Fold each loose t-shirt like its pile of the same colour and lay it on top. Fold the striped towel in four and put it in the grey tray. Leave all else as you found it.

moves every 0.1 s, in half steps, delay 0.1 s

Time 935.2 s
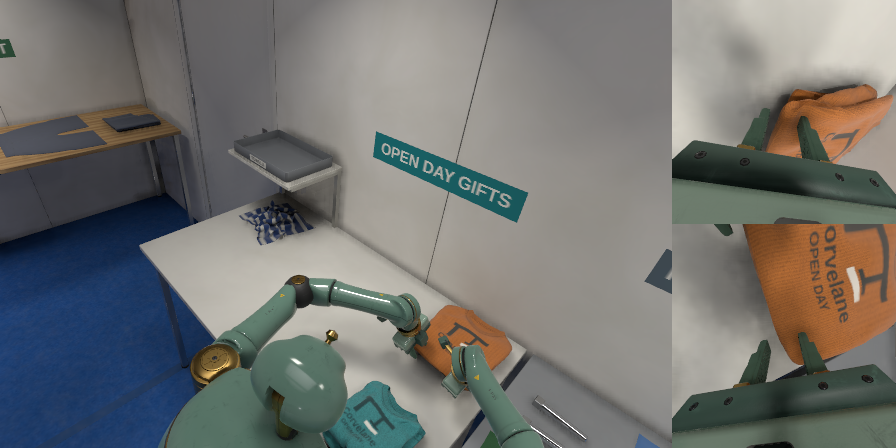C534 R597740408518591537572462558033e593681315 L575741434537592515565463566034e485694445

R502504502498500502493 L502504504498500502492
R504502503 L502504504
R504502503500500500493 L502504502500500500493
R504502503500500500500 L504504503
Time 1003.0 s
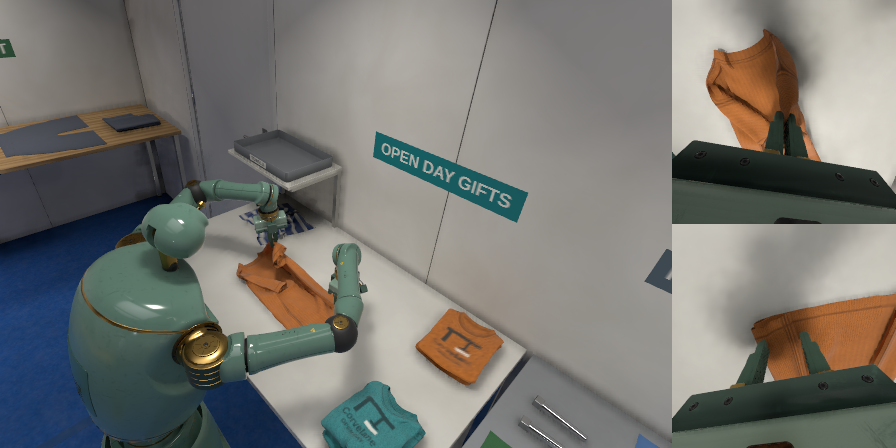C534 R518744481500600500439500421045e513693408 L455722529507600501595493531004e384681552

R497508492
R497508494500502498500
R498508498
R498510498
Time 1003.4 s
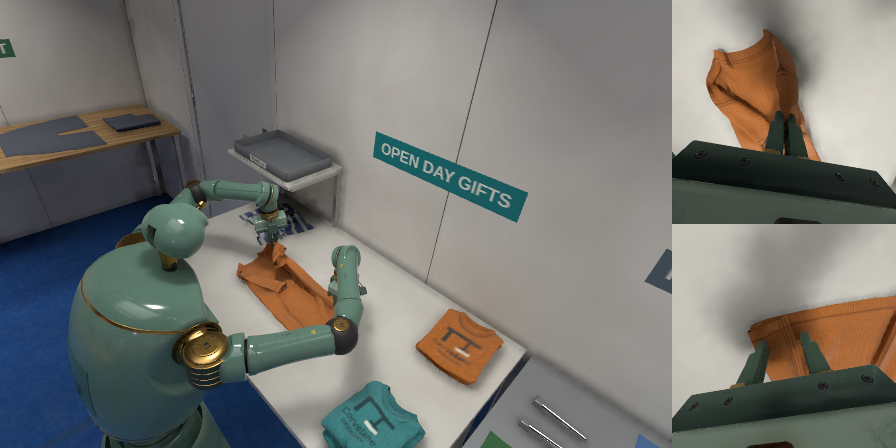C534 R517745480500600500439500421045e513694407 L455722529507600501595493531004e384681552

R500510498
R500510498
R498510498
R498508500
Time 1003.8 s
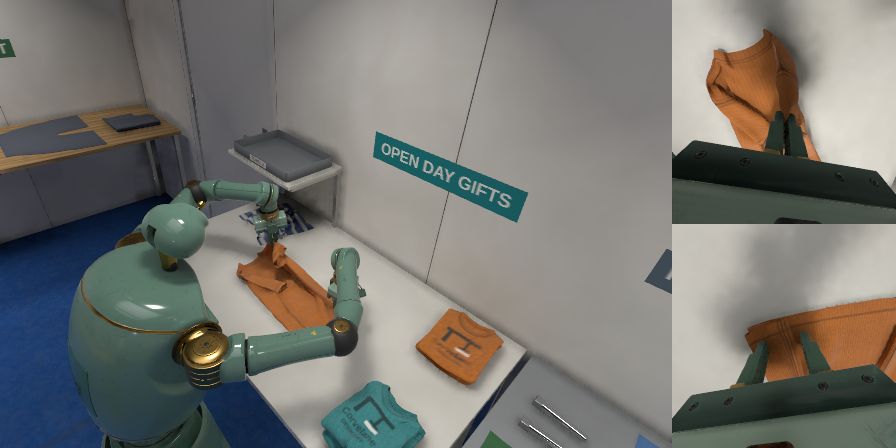C534 R517748480501600500439500421045e513695407 L455722529507600501595493531004e384681552

R500504500
R498498498
hold
R500500500500500500497
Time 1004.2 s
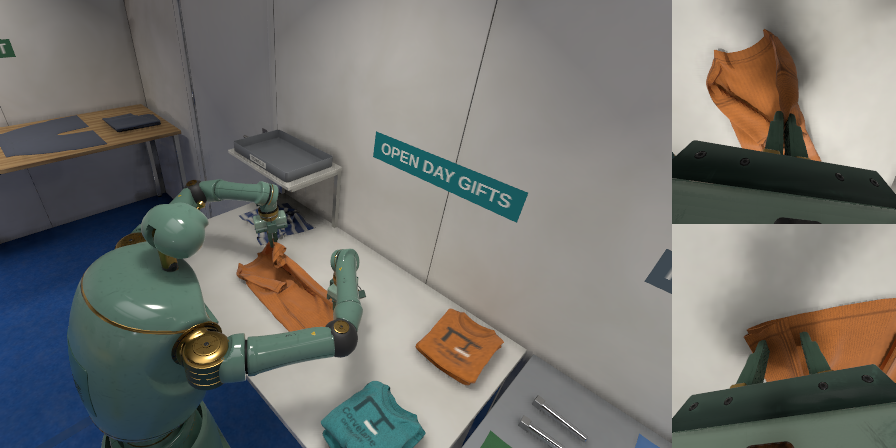C534 R517748480501600500439501421045e513696407 L455722529508600501595492531004e384681552

R500500500500500500490
hold
R498500498500500500509
hold
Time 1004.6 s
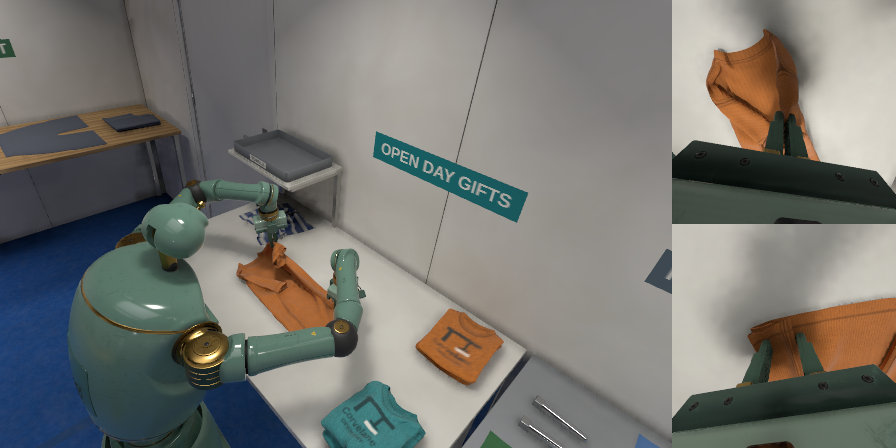C534 R517749480501600500439501421035e513696407 L455722529507600501595493531004e384681552

hold
R500500500498500500490
hold
hold
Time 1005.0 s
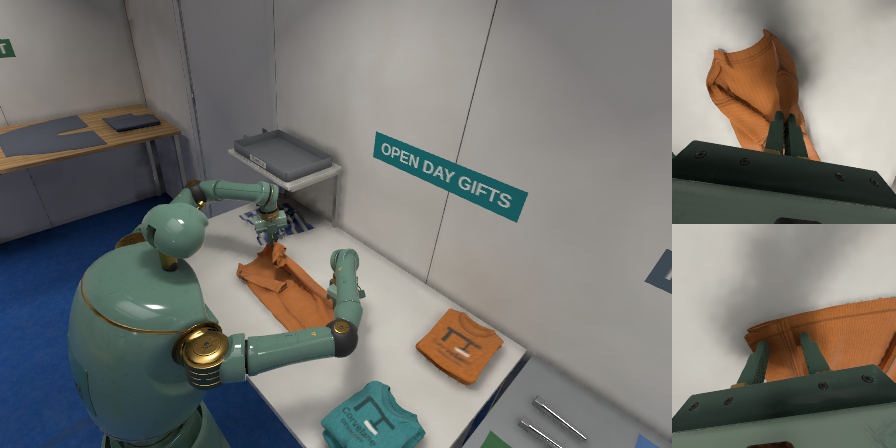C534 R517749480501600500439500421039e513696407 L455722529507600501595493531004e384681552

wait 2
R498502500
R500502500500500502496
R500502502
R502502504500500500492
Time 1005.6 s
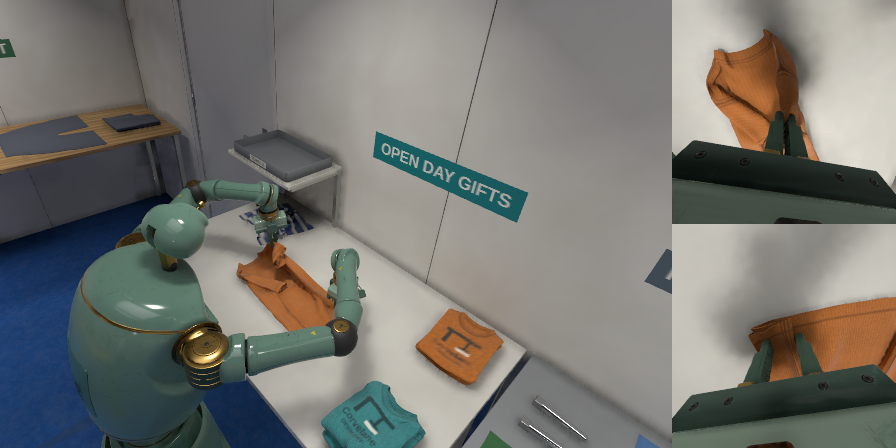C534 R517749480500600500439500421030e513696407 L455722529508600501595492531004e384681552

R502500504
R502500504500500500496
R502502504
R502502504500500500495
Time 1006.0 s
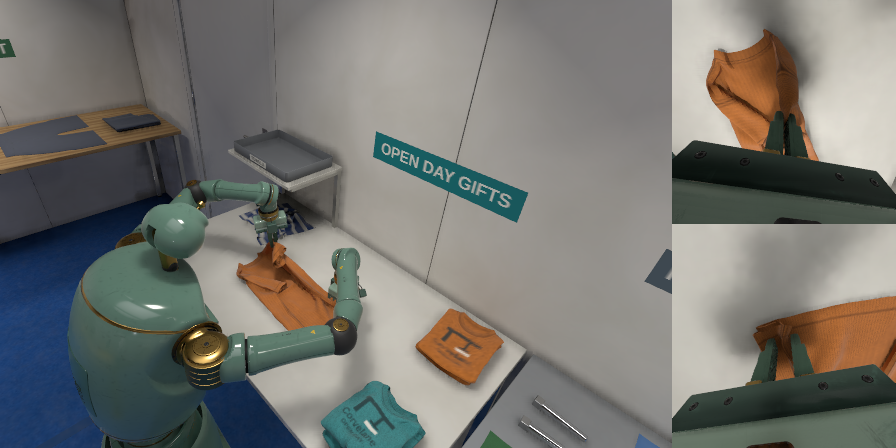C534 R518749481500600500438500421020e512696408 L455722529507600501595493531004e384681552

R502502504
R502500504500500500495
R505502505
R504502503500500500497
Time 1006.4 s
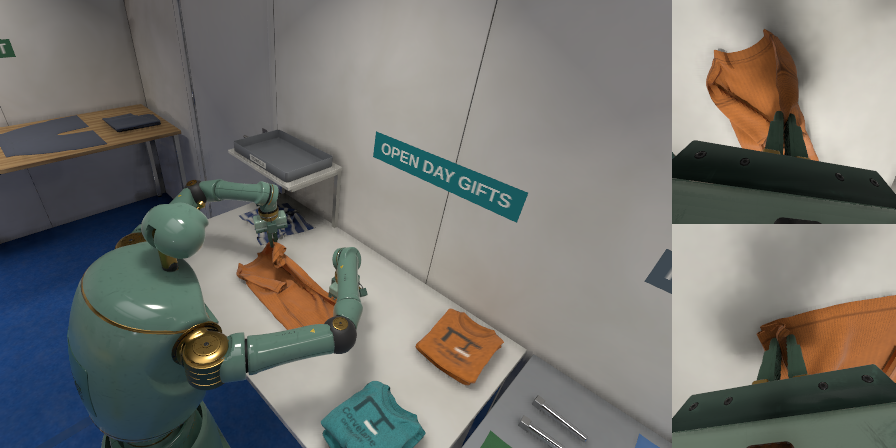C534 R518749482500600500438500421010e512696409 L455722529508600501595493531004e384681552

R502500504
R502502504500500500495
R502502504
R502502504
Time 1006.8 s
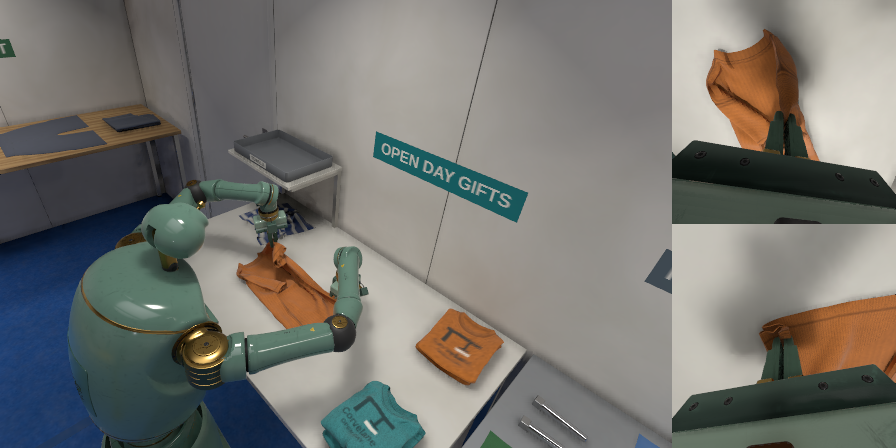C534 R519749483500600500438500421003e512695410 L455722529508600501595492531004e384681552

hold
hold
R500500500
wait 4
R500494498 L498504496
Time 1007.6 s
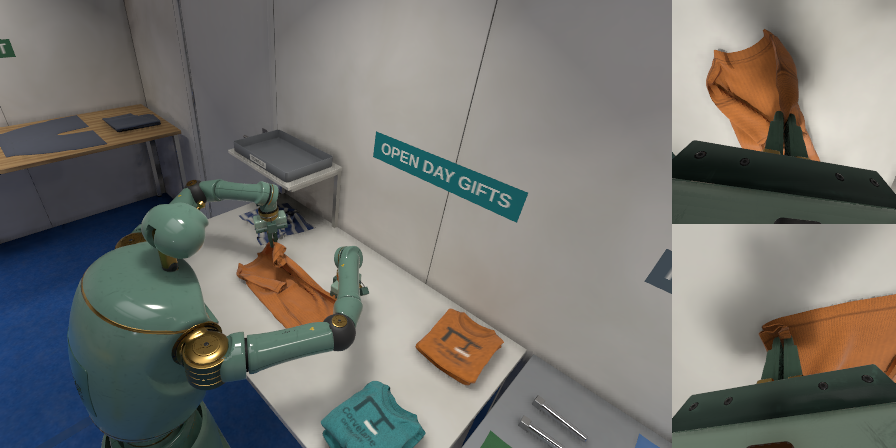C534 R520748483500600500438500421003e512695411 L455722529508600501595492531004e384681552

R498486496 L495508493500498500500
R497478492 L493514489
R495474491500502500500 L490518487502498500500
R492476487 L490522485500496500500
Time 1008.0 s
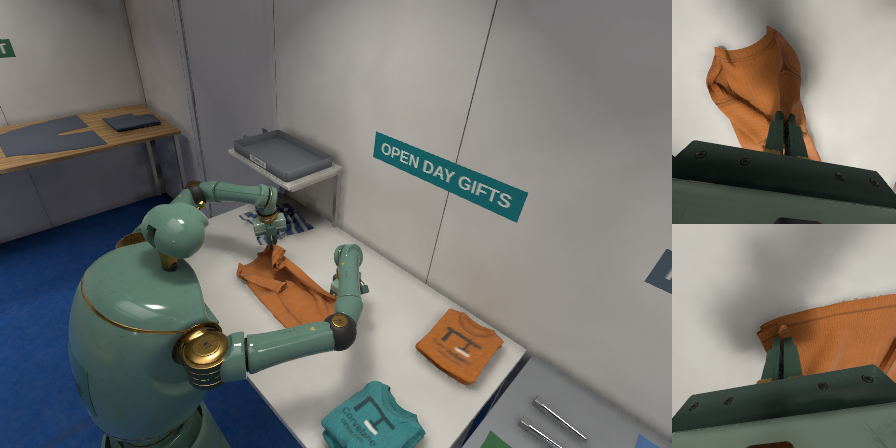C534 R519745482500600500438500421003e512694410 L454724527508600501594492532004e383682552

R490482481500504500500 L490524483500494500500
R485486476500506500500 L490526483500494500500
R481488474500506500500 L490526483500496500500
R478490472500504500500 L490524483498496500500
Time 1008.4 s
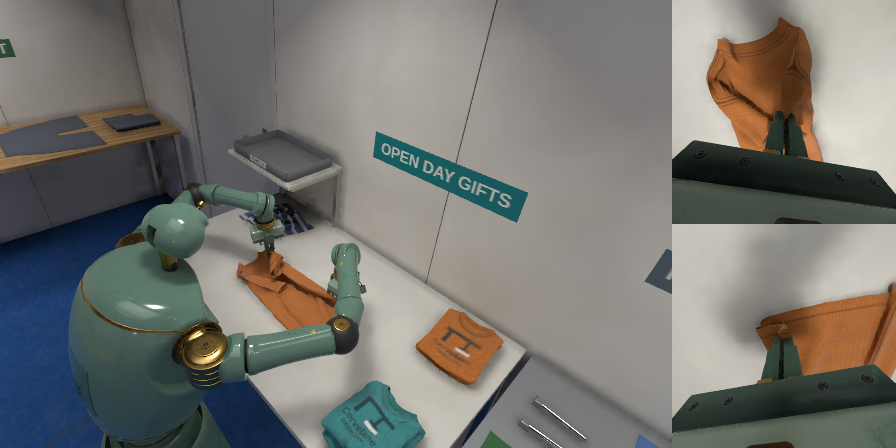C534 R517742478501600500436500423003e513692406 L452730524507600502593492535004e383684552

R478494472500504502500 L490524483500496500500
R478500472500506502500 L492524483500496500500
R478504472 L492522483
R481506476498504500500 L492520485
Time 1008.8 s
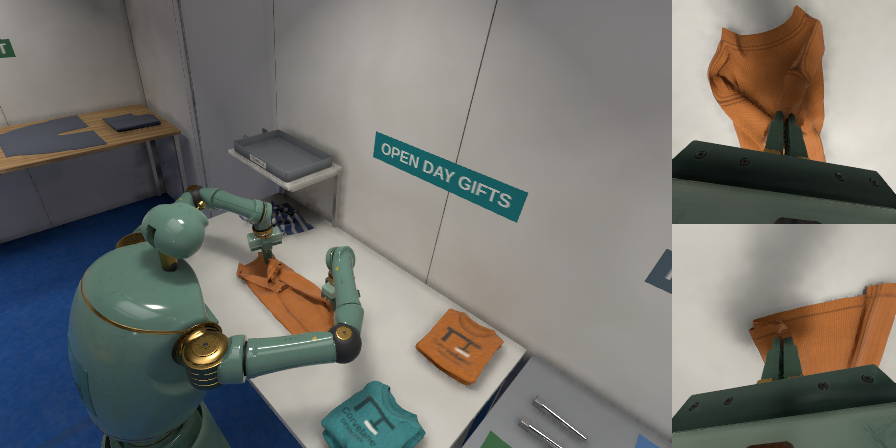C534 R512741473500600501433501426003e514693400 L450735521507600502592493538004e382687553

R483508478 L492518487
R486508484500502500500 L493514491
R488506487500502500500 L495510493
hold
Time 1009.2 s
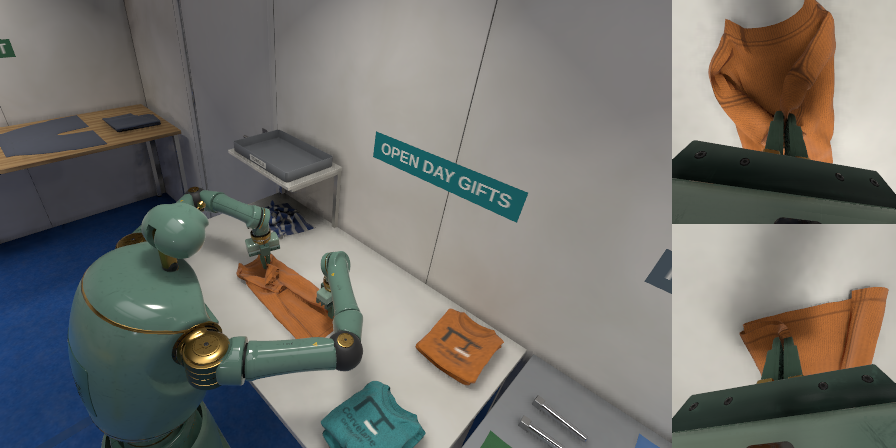C534 R509743469500600500432500427003e515694396 L449739518507600502592493538004e382689553

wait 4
R500500498
hold
hold
hold
R500500498503502496500 L498502498501500496500
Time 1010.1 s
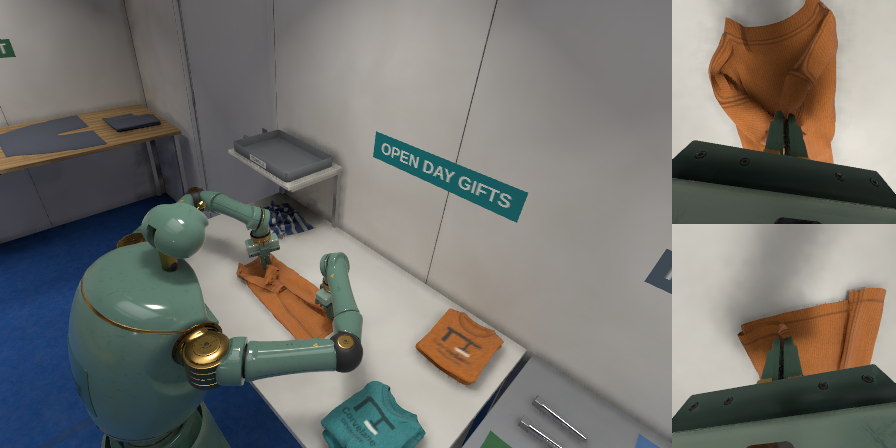C534 R509744468500600500431500427003e515695396 L448739518507600502592493538004e382689553

R498502496509502491500 L498504496505498493500
R497506494514502486500 L495508495509496489500
R497508494518504482500 L493512495510496487500
R495508493517504478500 L491514495512496484500
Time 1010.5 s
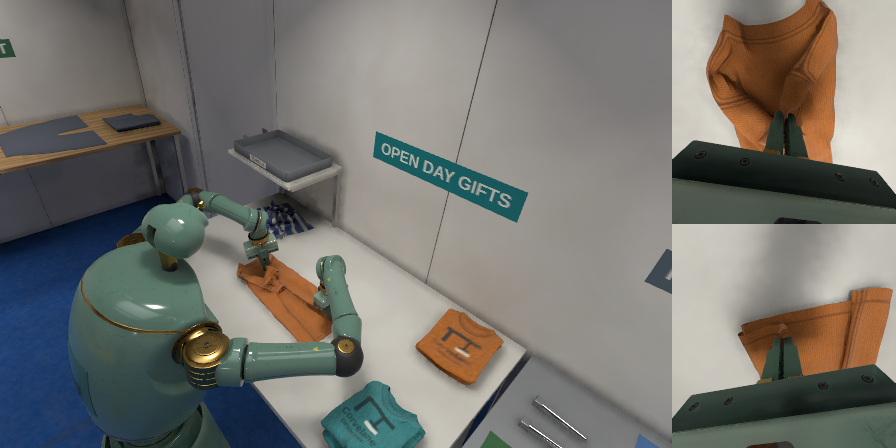C534 R508744467506600506431508428003e515696392 L448740517512599505591487539004e381690553

R495506493517504478500 L493512495512496484500
R495504495516502484500 L495508495509498489500
R498504496511502489500 L498506496507498491500
R498502498505500493500 L498504498
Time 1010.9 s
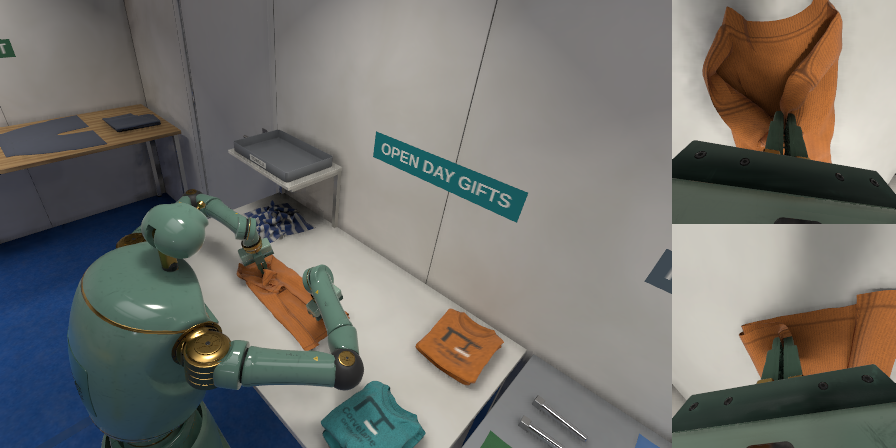C534 R508746466521596518431527433003e516699386 L447743516522597514588475539004e379693554

hold
R500498500
hold
hold
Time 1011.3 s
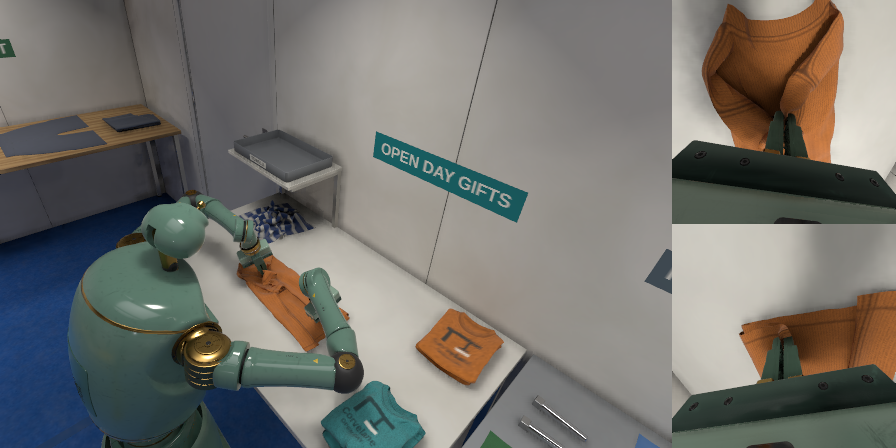C534 R507747466523595520432531433003e515699385 L447744516524596515588472539004e378693554

R500498498500500500515 L500498498500500500510
R500498498500500500511
hold
L498500500
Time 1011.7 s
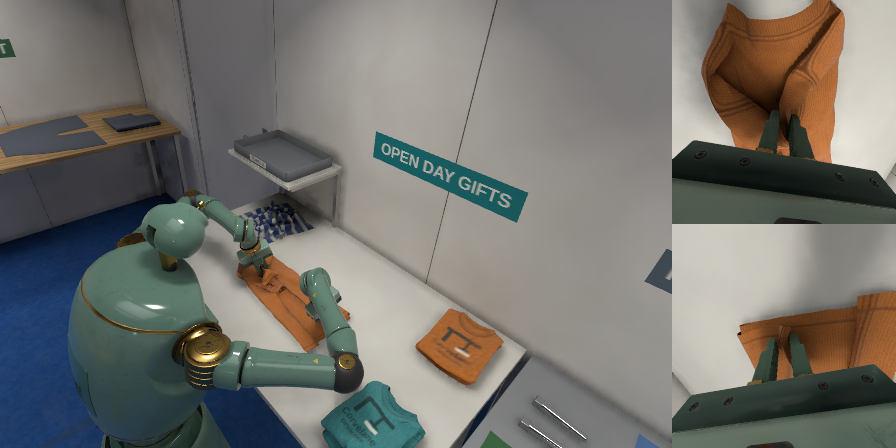C534 R508746466523595520432531433014e515699385 L447744516524596515588472539014e378693554

R498500498500500500504 L498500500500500500508
R493500495 L489500495
R489498489500502500512 L481500490500500502522
R484498486 L474498489
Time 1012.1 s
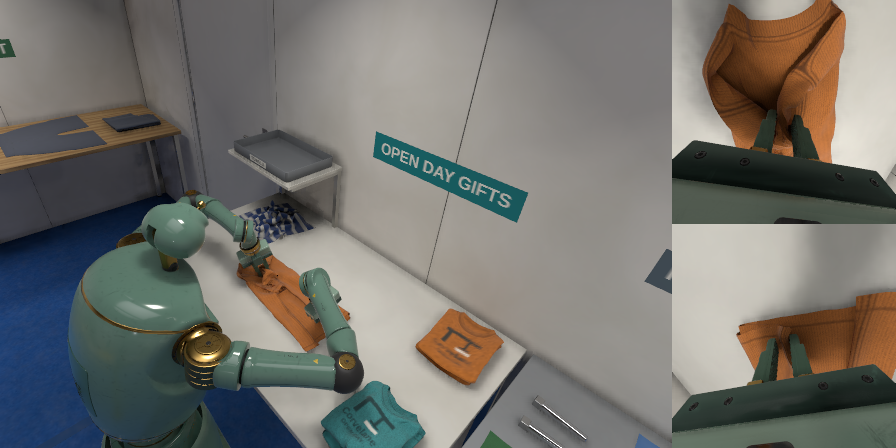C534 R507747466523595520432531433018e516699385 L446744516523596515588472539022e378693554

R482498484 L474496487
R475498475 L476492483
R466490468500500502512 L479482478
R463462462493502509500 L483460476
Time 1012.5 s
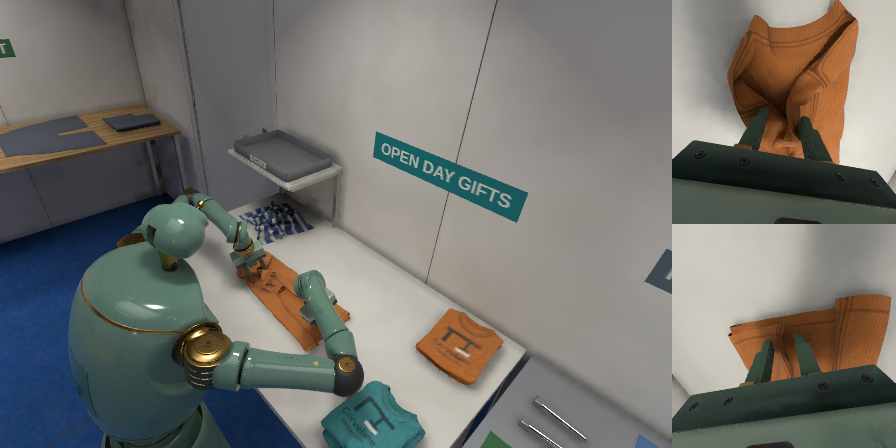C534 R503746462524595520432531434030e515699383 L441743513523596515588473539044e376691555

R466438466488502516500 L483446476
R477452479490502513500 L488460485
hold
L500498500500500500500
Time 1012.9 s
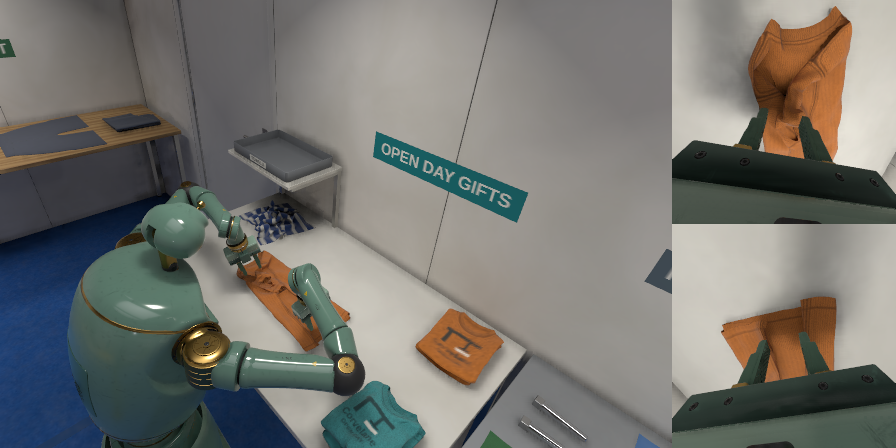C534 R497737455517598514429522433042e516694381 L438734509523596515588473540044e377684554

R500498500
hold
hold
hold
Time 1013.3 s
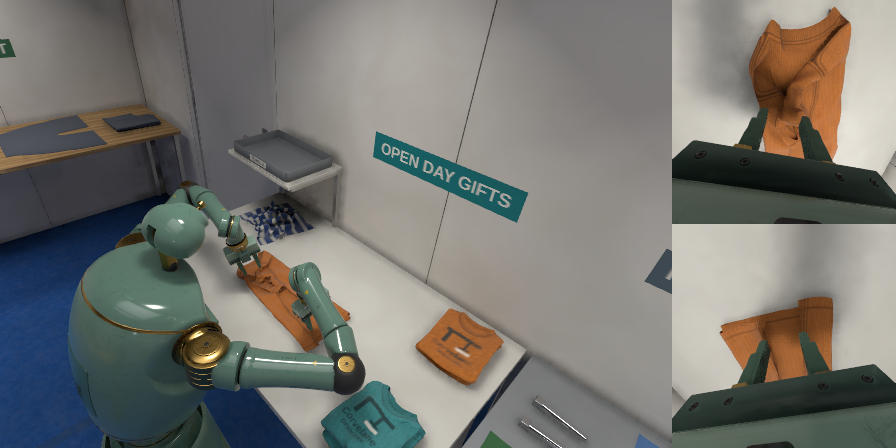C534 R496737455516598514429521433042e516694381 L438734509523596515588473540044e377684554

hold
R488504487495500507500
R479512476488502514500
R479518476486504518500
R486520484488502516500
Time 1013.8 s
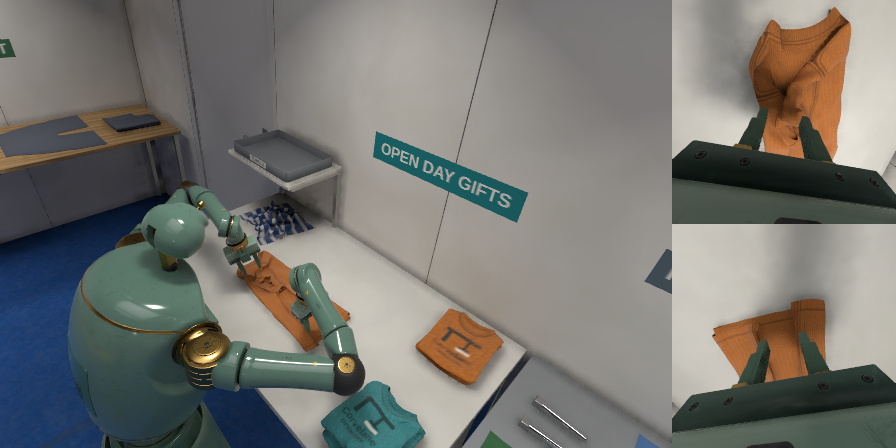C534 R494738453511599509427515433042e516695381 L438734509523596515588473540044e377684554

R490526487488502514500
R493528491489504511500
R497518494
hold
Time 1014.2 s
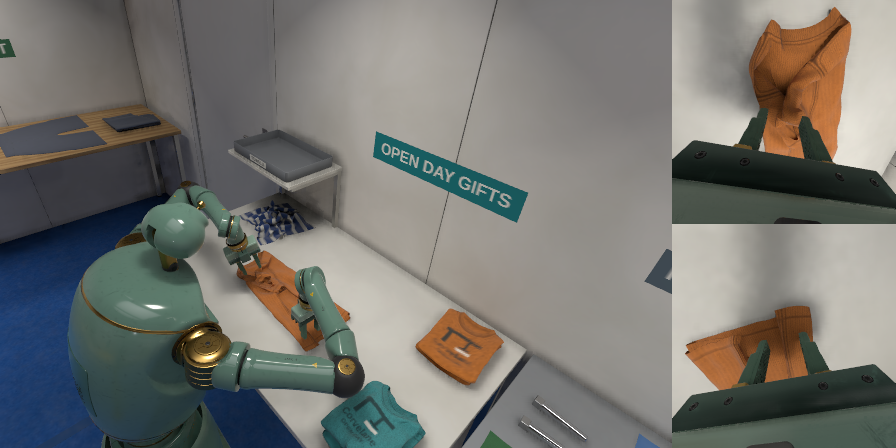C534 R492744450501600500425501434042e516698381 L438734509523596515588473540044e377684554

hold
hold
R498500500
R498504500
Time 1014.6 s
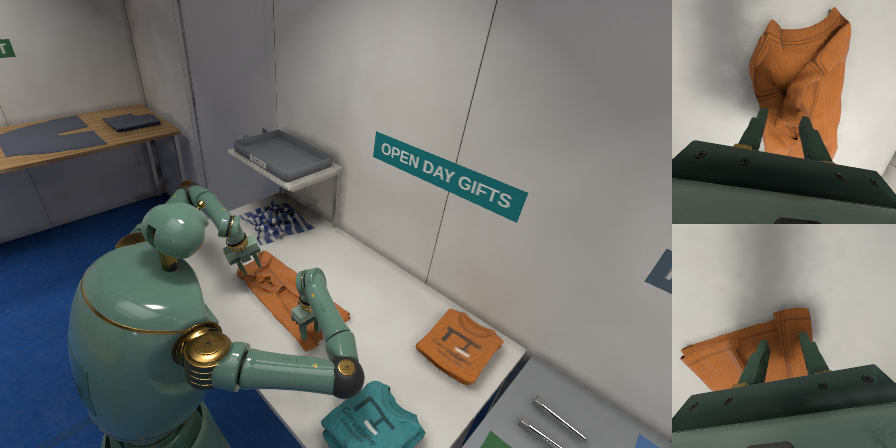C534 R492745450500600500425500434042e515698381 L438734509523596515588473540044e377684554

R498508498
R500510498
R500510500
R500510500
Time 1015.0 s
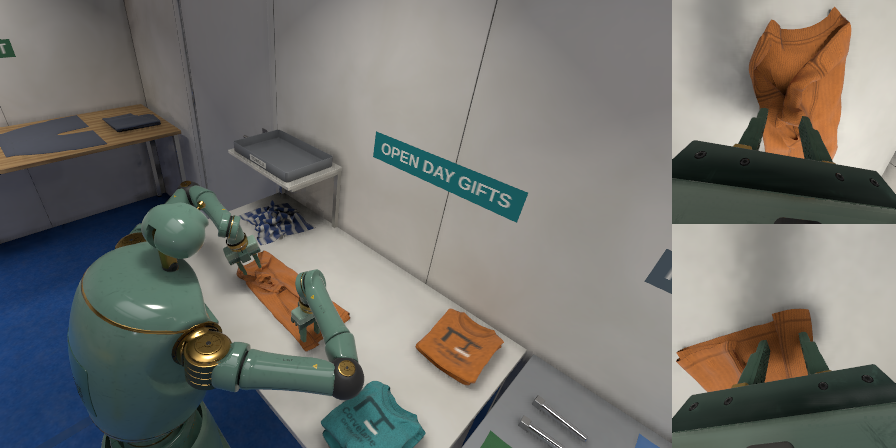C534 R492747450500600500425500434042e515699381 L438734509523596515588473540044e377684554

R500510500
R500510498
R498506498500500502497
R498502500500500500509
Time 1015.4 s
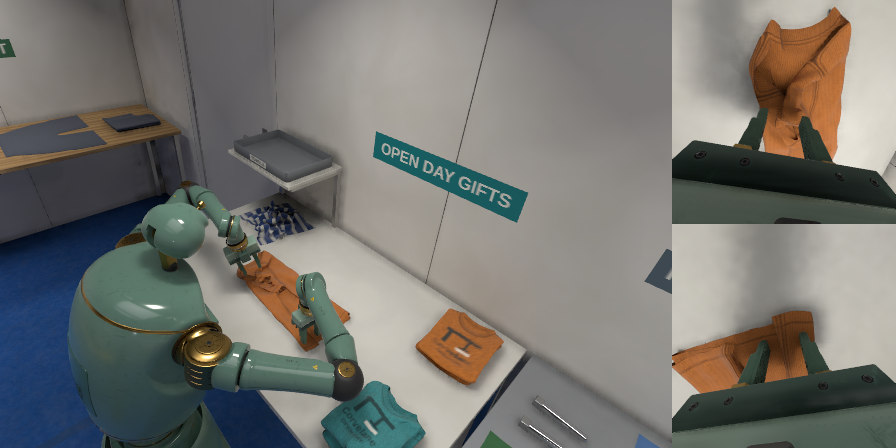C534 R492749450500600500425500434042e515700381 L438734509523596515588473540044e377684554

R500500500
hold
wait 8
R500502498500500500494
R498502498
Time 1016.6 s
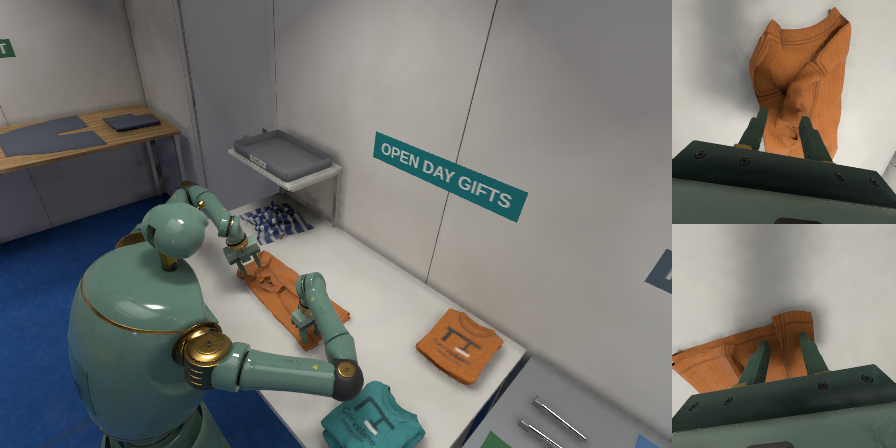C534 R492749450500600500425500434040e515700381 L438734509523596515588473540044e377684554

R496500497500500500494
R495500495
R495502495502500500494
R494502497
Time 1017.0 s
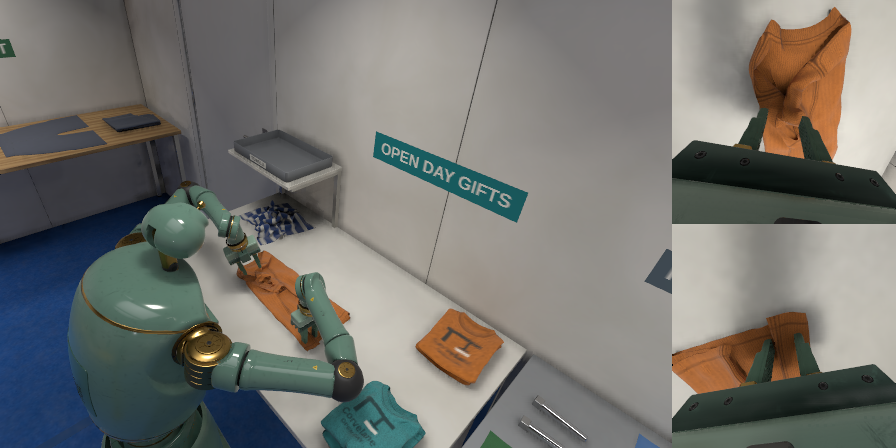C534 R491749449500600500425500434023e515700381 L438734509523596515588473540044e377684554

R494502497500500500495
R495502495
R495502495500498500493
R495502495
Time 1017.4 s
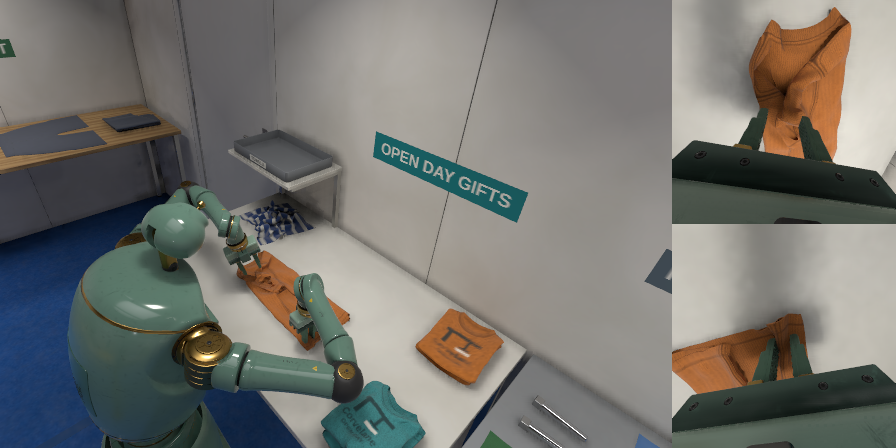C534 R491749448500600500425500434011e515701380 L438734509523596515588473540044e377684554

R495502495500500500497
R493502495
R493502495
R493502495
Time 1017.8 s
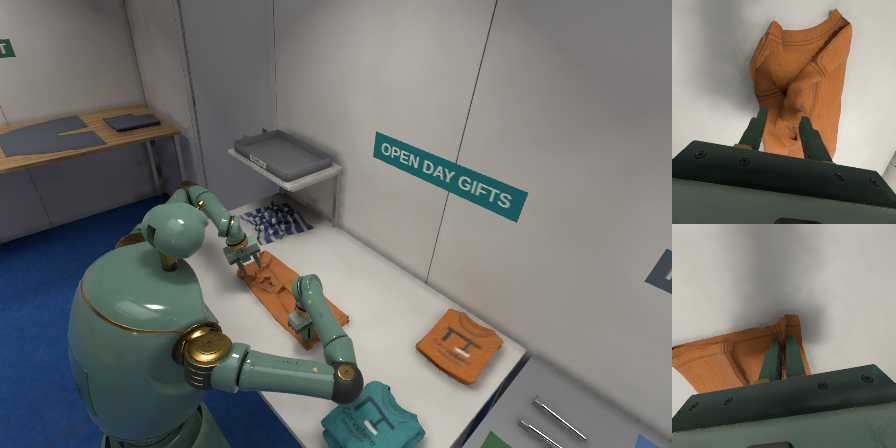C534 R490749448500600501425500434008e515701379 L438734509523596515588473540044e377684554

R495502495
hold
R498502498
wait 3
R500496498
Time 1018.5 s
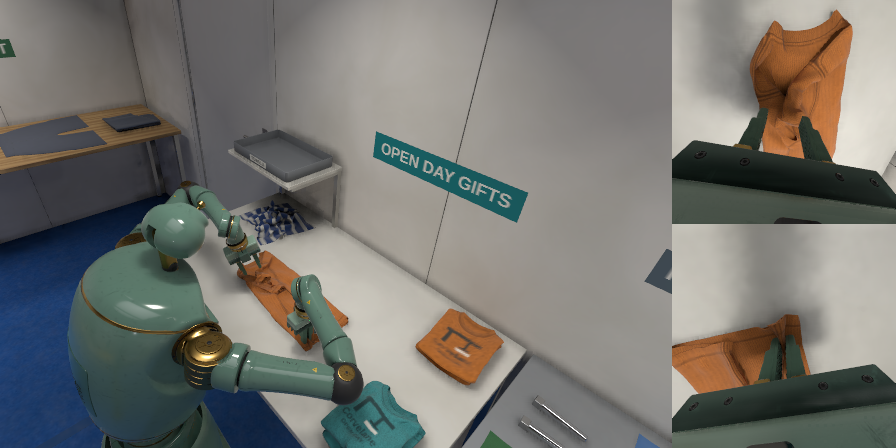C534 R489749447500600501425500434008e515701379 L438734509523596515588473540044e377684554

R500492498
R500486500498500500500
R502480502
R505478507
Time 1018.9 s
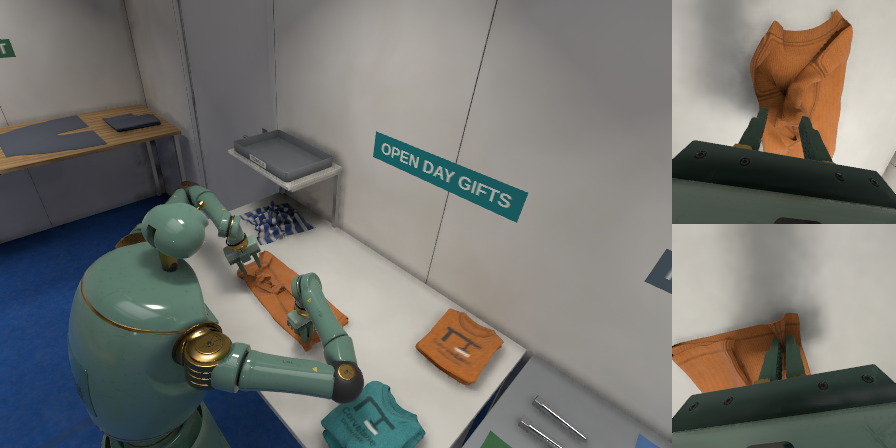C534 R489747447500600500425500434007e515700379 L438734509523596515588473540044e377684554

R507480509
R509484509
R507490507
R502494504
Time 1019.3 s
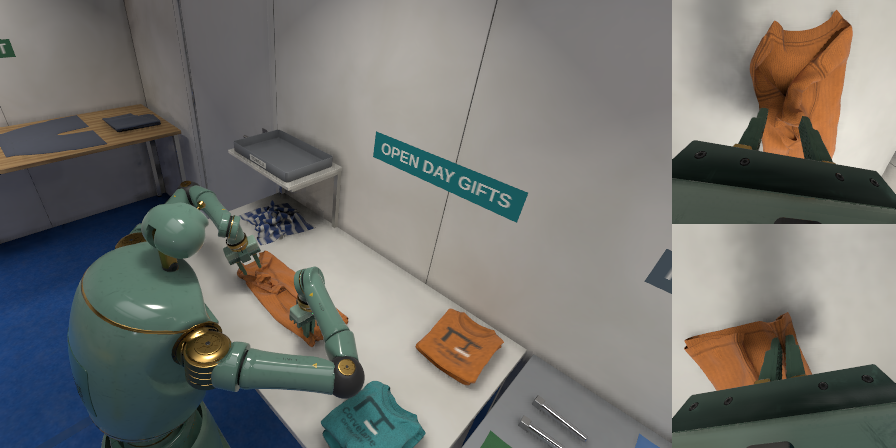C534 R491743449500600499425500434007e515698381 L438734509523596515588473540044e377684554

R500498500
hold
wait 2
R498504498
R496510497
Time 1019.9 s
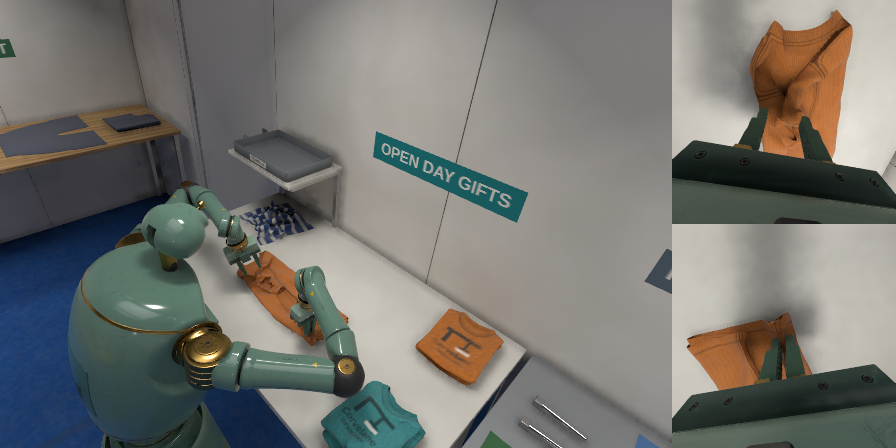C534 R491743449500600499425500434007e516697381 L438734509523596515588473540044e377684554

R495512495
R495510493
R495510493
R495510495
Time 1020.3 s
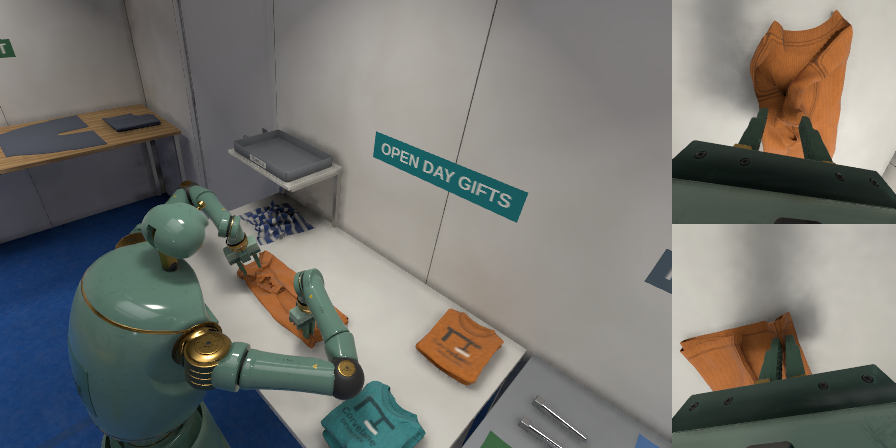C534 R491745448500600500425500434007e515699381 L438734509523596515588473540044e377684554

R498508496
hold
hold
hold
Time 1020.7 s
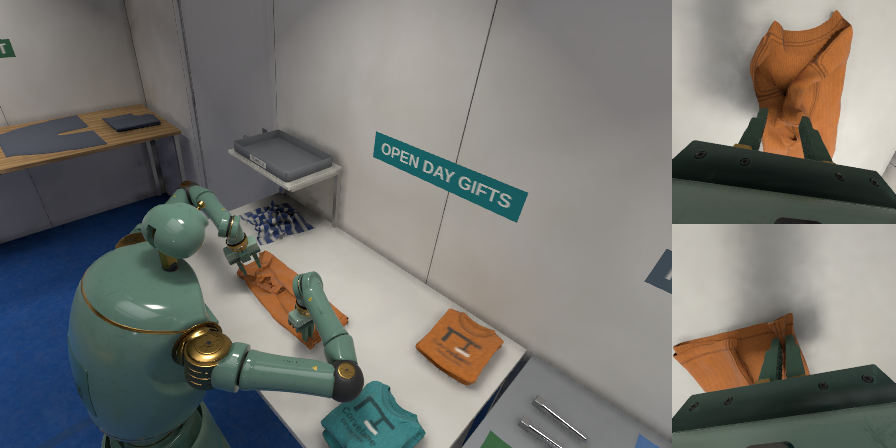C534 R490747448500600500425500434007e515700380 L438734509523596515588473540044e377684554

hold
R502498502500502500515
R505498505
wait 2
R500500498
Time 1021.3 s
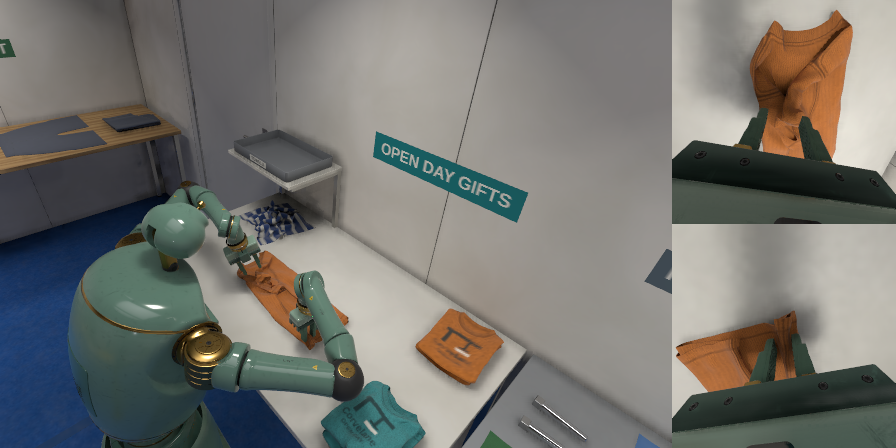C534 R491747448500600499424499435022e515699380 L438734509523596515588473540044e377684554

hold
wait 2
R498498498502500500488
R496498497502500500478
hold
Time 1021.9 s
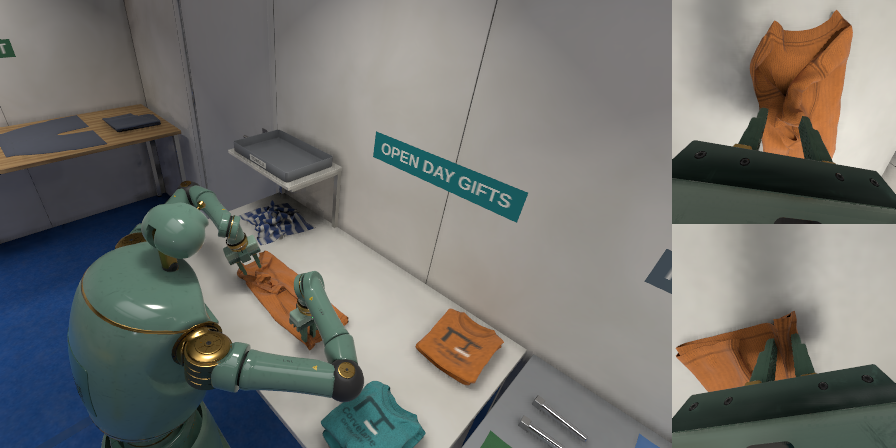C534 R491747448500600500424500435010e515700380 L438734509523596515588473540044e377684554

hold
hold
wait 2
R498494500
R500490500500498500500
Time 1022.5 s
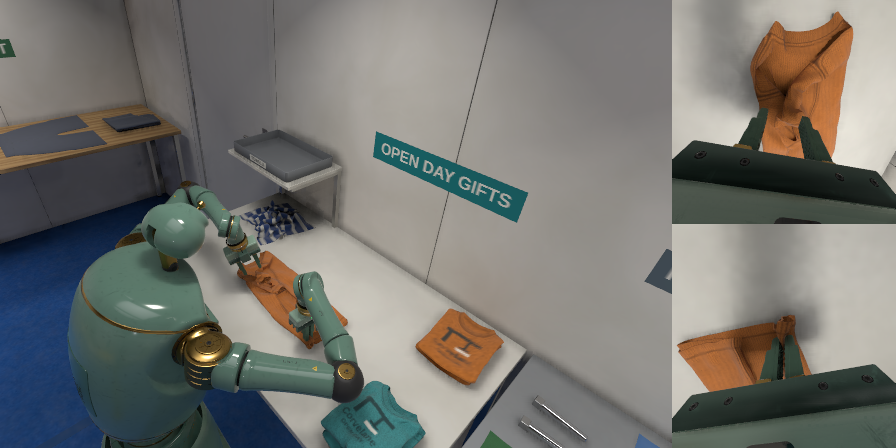C534 R490747448500600500424500435005e515700380 L438734509523596515588473540044e377684554

R502484502
R502480504
R505480507
R509482509
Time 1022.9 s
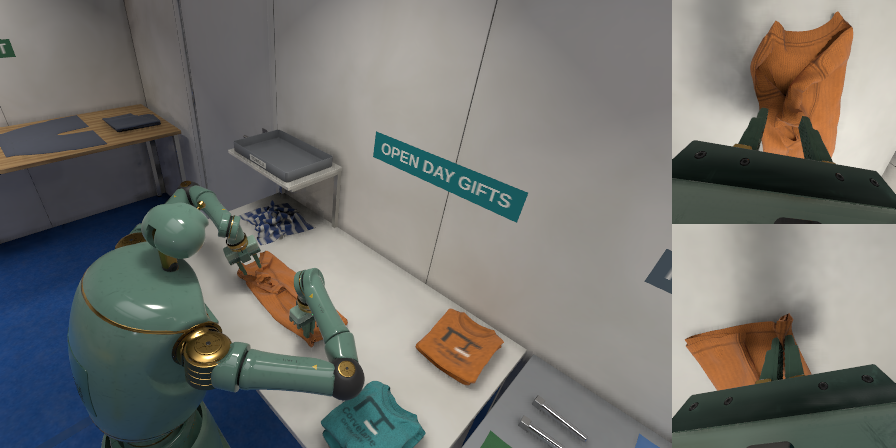C534 R491743449500600500425500434005e515698380 L438734509523596515588473540044e377684554

R509486509
R507492507
R504496503
hold
